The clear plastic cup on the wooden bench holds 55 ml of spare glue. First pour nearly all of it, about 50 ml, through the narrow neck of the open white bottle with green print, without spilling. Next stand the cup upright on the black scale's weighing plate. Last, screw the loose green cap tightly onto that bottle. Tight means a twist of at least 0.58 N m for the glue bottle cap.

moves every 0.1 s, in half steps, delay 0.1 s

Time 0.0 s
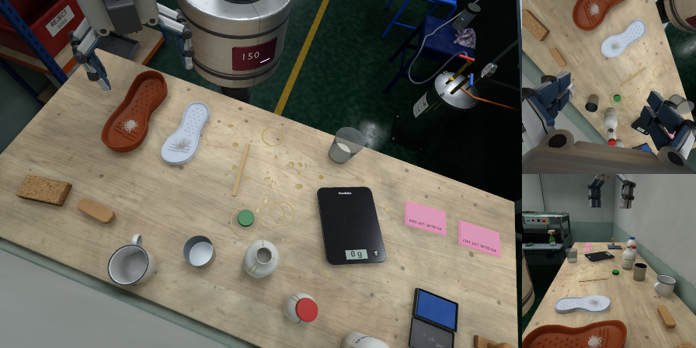C567 R461589335500600500591500541120e485499410

hold
R507504491498502500497
R519512478496504499493
R533522462494506497500
R545530447492506497492
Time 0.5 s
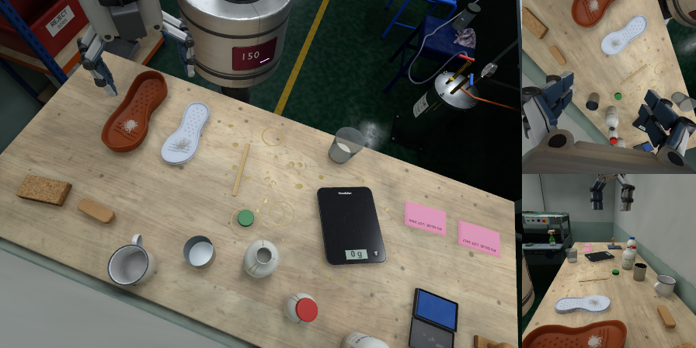C567 R465591331501600498592500539113e486500407

R555536433490508497500
R564542424489512494489
R571546417487512494500
R574548415486512496490
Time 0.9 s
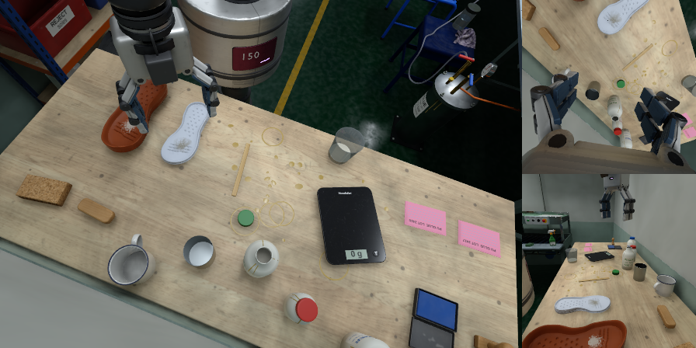C567 R476598319503600492594500533100e488504401

R572546415486512496500
R572548415484514496489
R572548415484514496500
R574548415484512496490
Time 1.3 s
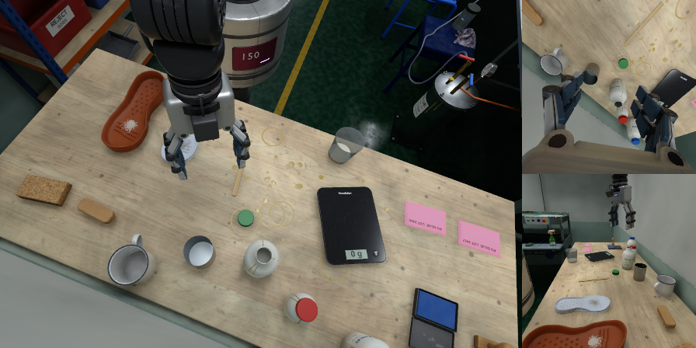C567 R490608302504598482597500524087e492511390

R572546415484512496500
R571546417484512496492
R567542422486512498500
R557538433488510498495
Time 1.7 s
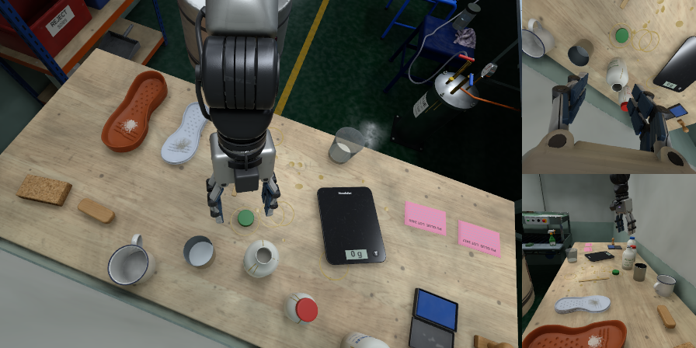C567 R507619283504596472599500515075e501524377

R546530443490508499500
R534522456492506499500
R522512473494504499500
hold
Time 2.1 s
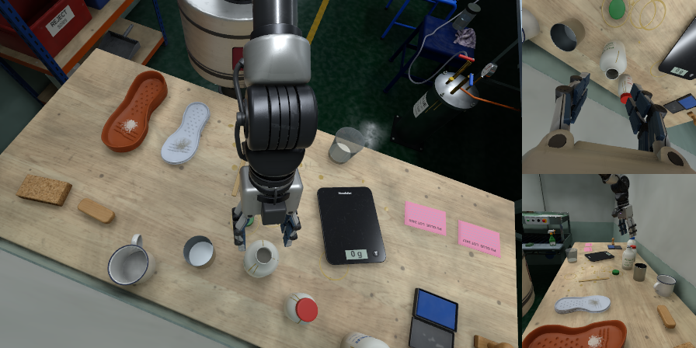C567 R514623274503594467599500510072e504531372

hold
hold
hold
R501516494
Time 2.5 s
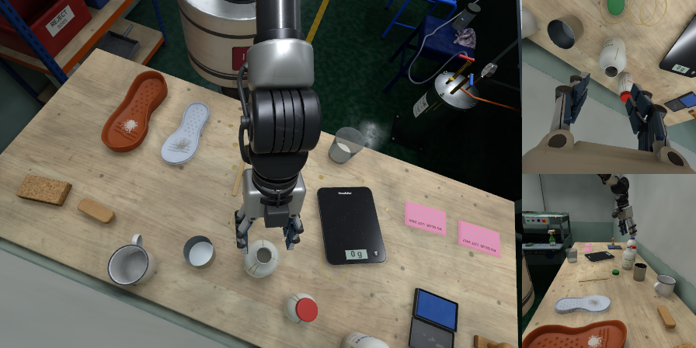C567 R515624274503594466600500510072e505532371

R504534486500500500497
R505554480
R505564476500500500493
R505566476
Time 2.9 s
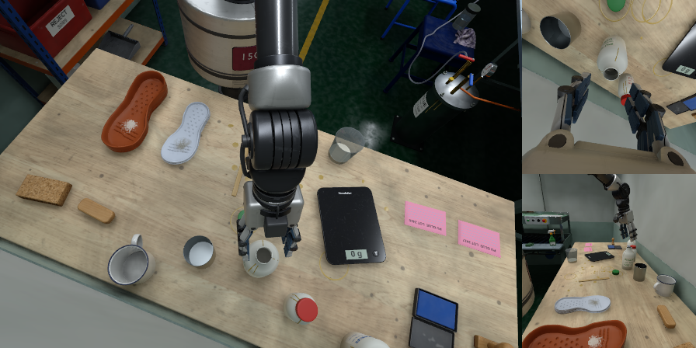C567 R516631271503594467600500510068e505537368

R503562478498500500495
R503552480
R502540486
R501520492
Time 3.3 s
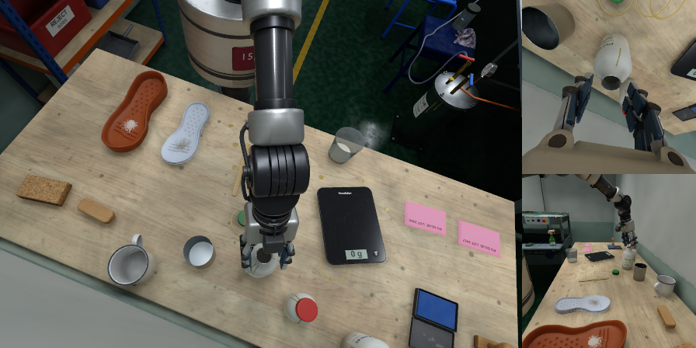C567 R516644266503594466600500510060e506550363

R500508498
hold
R500500500500500500470
R500500500
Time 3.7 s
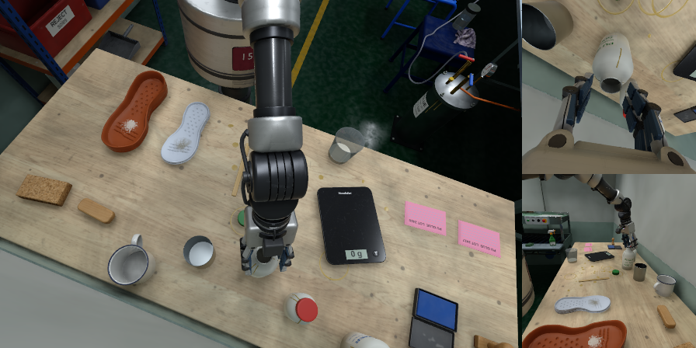C567 R516645266503594466600500510060e506551362

hold
hold
hold
hold
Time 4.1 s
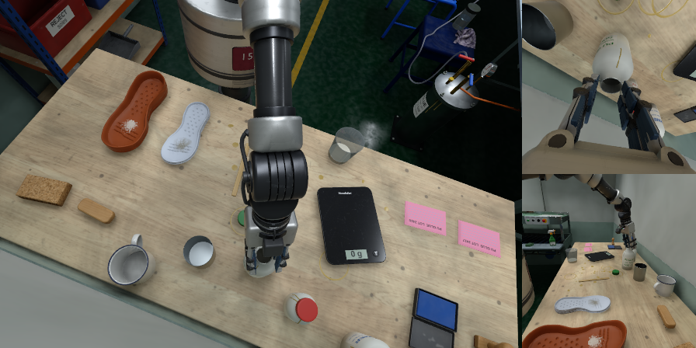C567 R516645266503594466600500510037e506551363

hold
hold
hold
R500500500500500500490
hold
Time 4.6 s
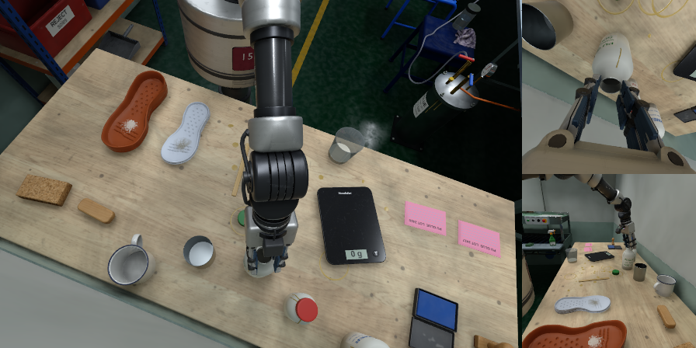C567 R517645266503594466600500510036e506551363

hold
hold
hold
R500482500
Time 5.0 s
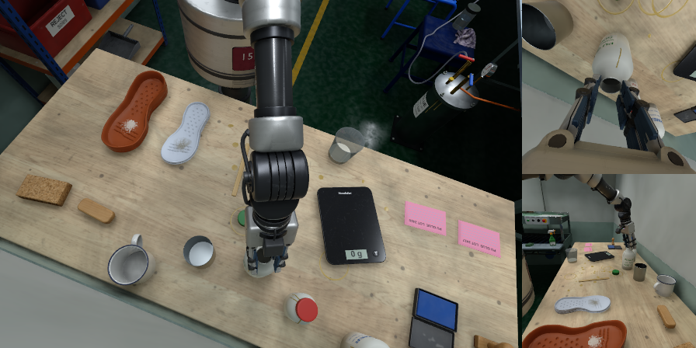C567 R517645266503594466600500510036e506551363

R505464505
R527454522500508500500
R554460547500516500500
R574478566500522500500
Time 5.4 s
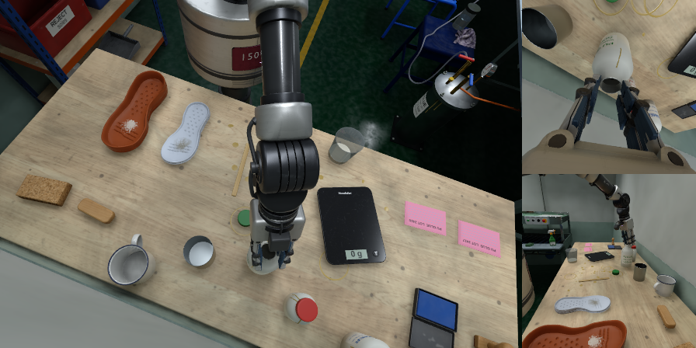C567 R521638270501594466600500505036e510543366

R583488573500524500500
R578496581502526500500
R569496586502526498500
R554498596502528498500
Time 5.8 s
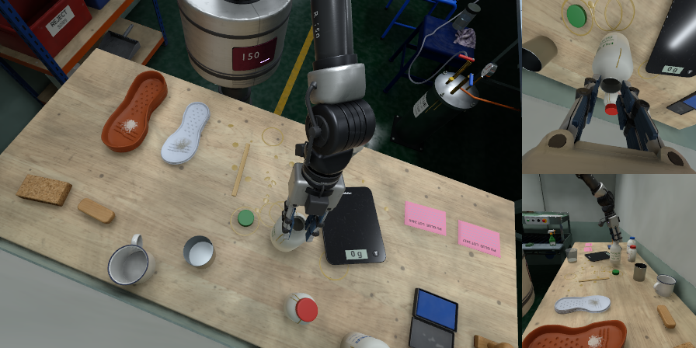C567 R537637287495594466599500487036e520532375

R535498603502528500500
R512498608502528500500
R493498612502528498500
R477498612502528498500
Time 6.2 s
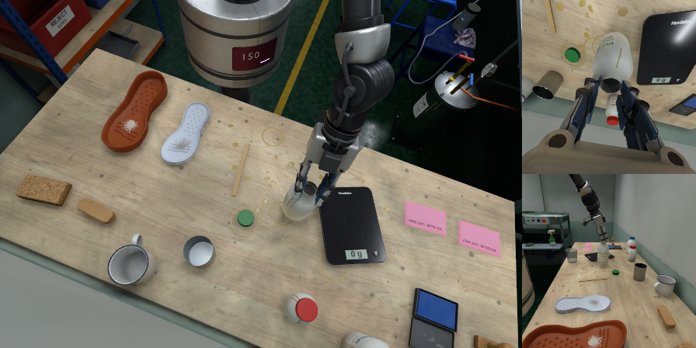C567 R541637308489594467595499468036e524521385

R468498607502526500500
R467504601502524502500
R470512591502522500500
R480524560
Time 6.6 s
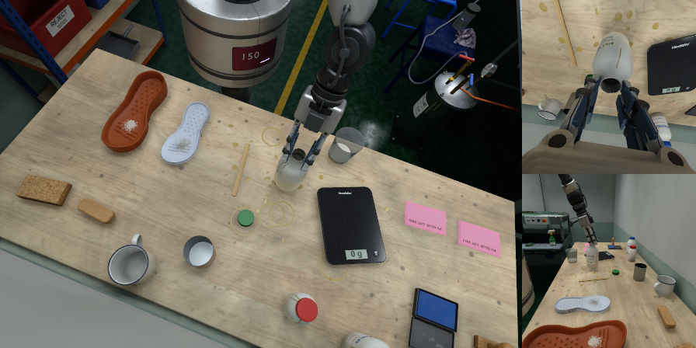C567 R535638326485594468589499455036e523514392

R491532525502506500500
R497532506
R500522500
R502508502
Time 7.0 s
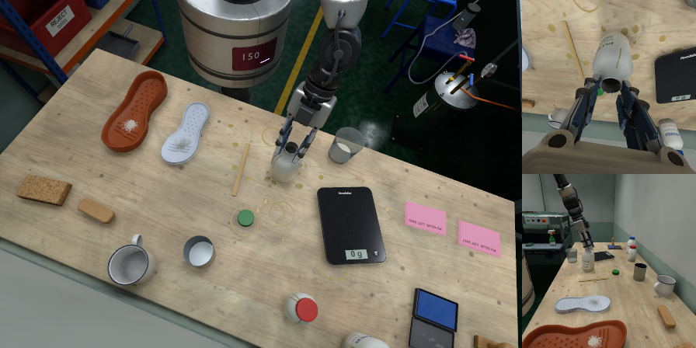C567 R533644332483594470587500451036e524515392

R500500502
hold
hold
R500502500500500500520
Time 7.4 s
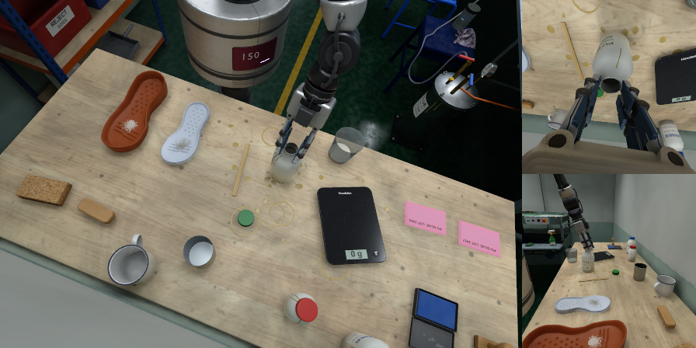C567 R533645332483594470587500451036e525515391

hold
hold
hold
hold
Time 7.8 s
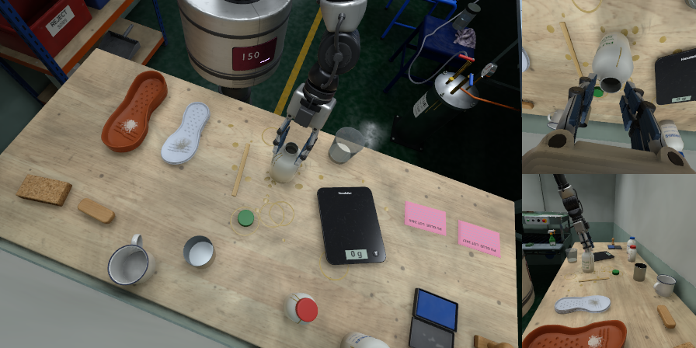C567 R533645332483594470587500451056e525515391

hold
R500492502500500500504
R503476504
R511452511500502500513
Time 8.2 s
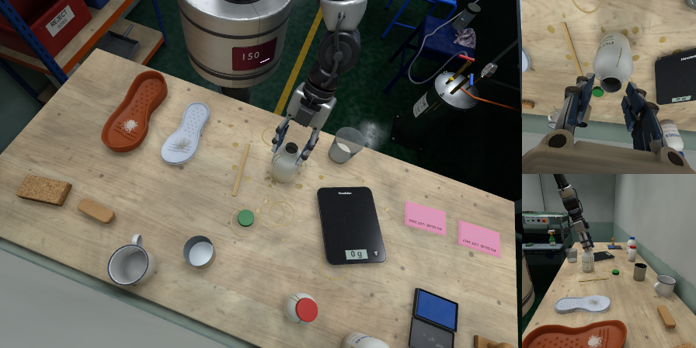C567 R533644332483594470587500451058e524515391

R518432520502504498500
R539442527506510497517
R571478531513518492500
R597514533518528488519
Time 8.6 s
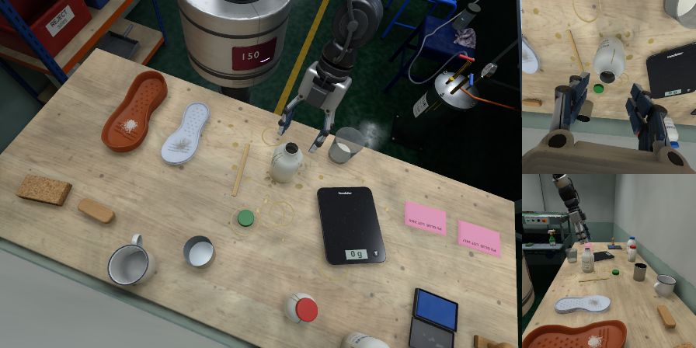C567 R539633337483595473584500446076e523509399

R610536535520532486500
R610542535518534484514
R612544537517534480500
R605542534515532480515
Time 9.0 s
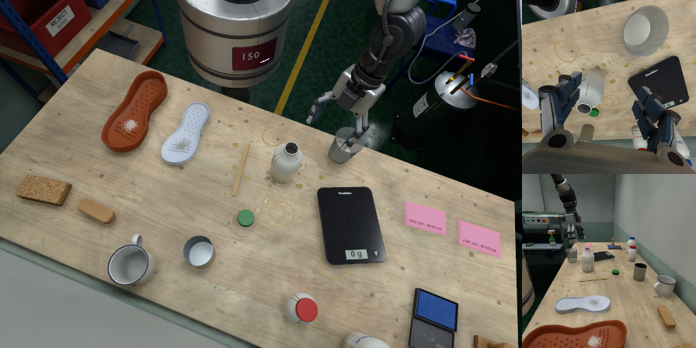C567 R563640345490599490568500427101e535517396

R595538529514528482500
R576530522512524485506
R553522515508516489500
R531514510503510492500
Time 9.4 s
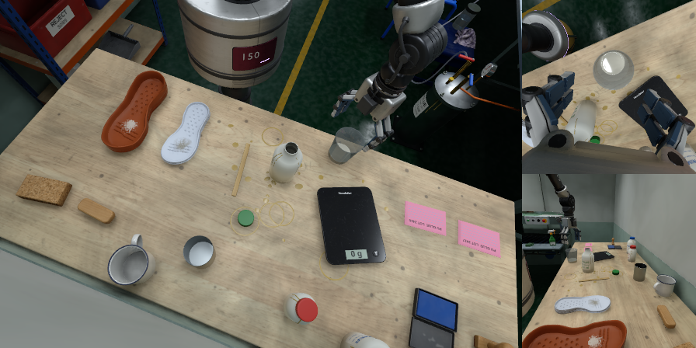C567 R578646350498600499556500417112e541522394

R513508506
R504502501
hold
hold
R500520500
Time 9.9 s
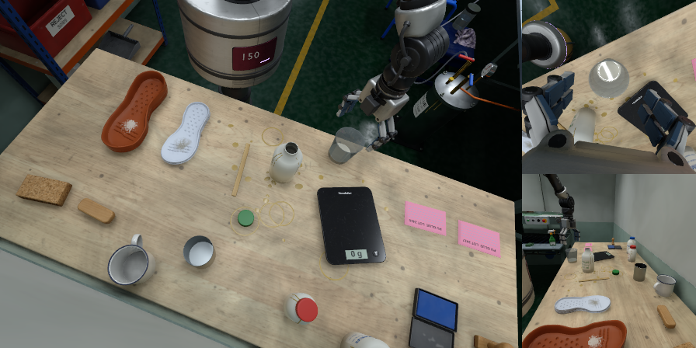C567 R581647351500600500554500416112e543524394

R500540500500500500497
R502564502
R502576500500500500496
R502584502
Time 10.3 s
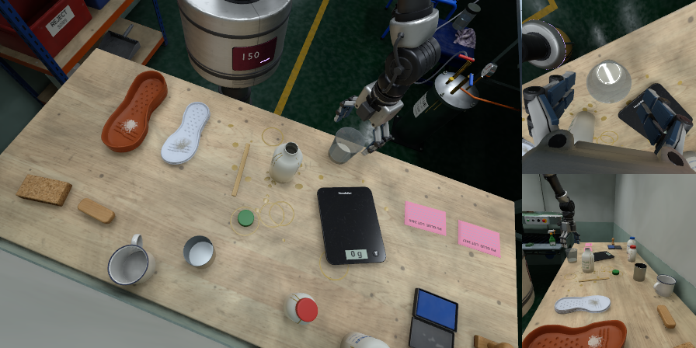C567 R581656351500600500554500416108e546531390

R502584502
R502570502
R500548500
R500526500
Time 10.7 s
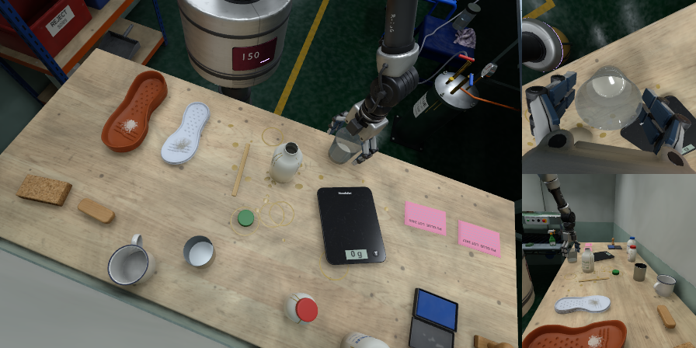C567 R581671351500600500553500416107e550539387

hold
hold
R500498500500500500473
hold
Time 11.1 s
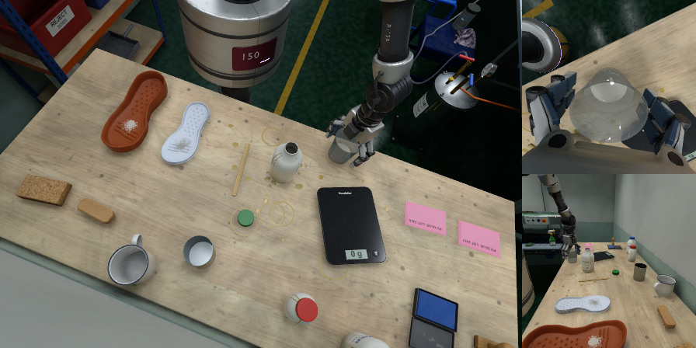C567 R581674351500600500554500416107e551542386

hold
hold
hold
hold
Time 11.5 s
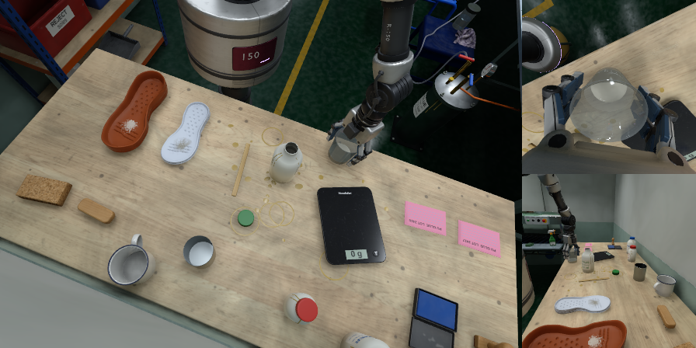C567 R581674351500600500554500416085e551542386

hold
hold
R500482500500500500497
R498462500500500498500
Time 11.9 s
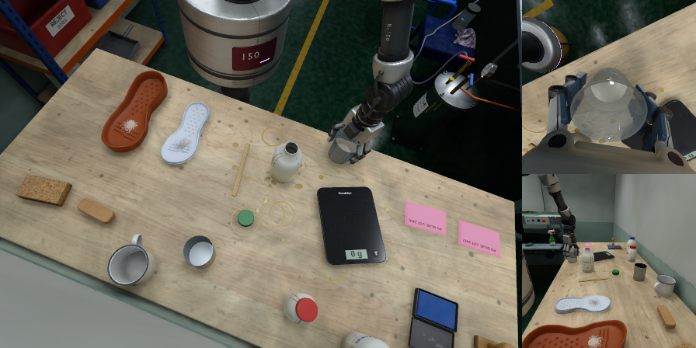C567 R581673351500600500554500416082e550541386

R490434497503502496500
R478420495505504493500
R459416487510506483500
R440424482515508476500
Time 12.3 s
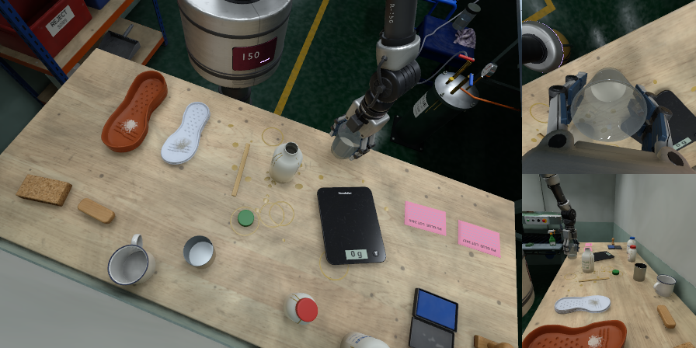C567 R579662350503600501552500415081e546533388

R426434476516510470500
R422440476516510468500
R421442476519510466500
R421444476519510466500
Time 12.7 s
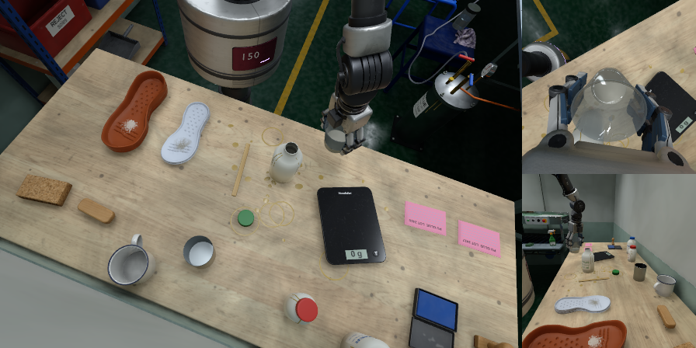C567 R566648346522597511547499412081e528522386

R430454477517510466500
R442464480515508466500
R458478484515504466500
R471492490515502466500
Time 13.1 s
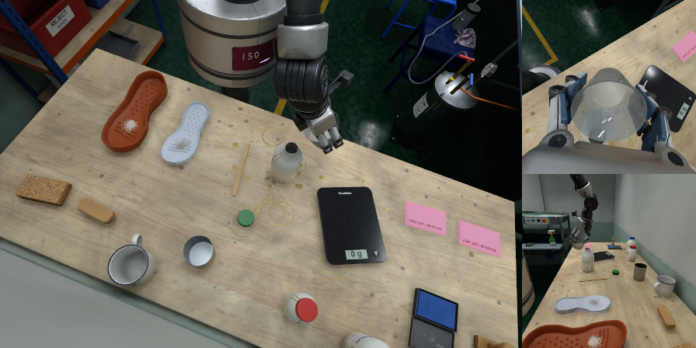C567 R551638341546586520540500409081e511520381

R483500494514500470500
R490502497511500475500
R496502497506500487500
hold
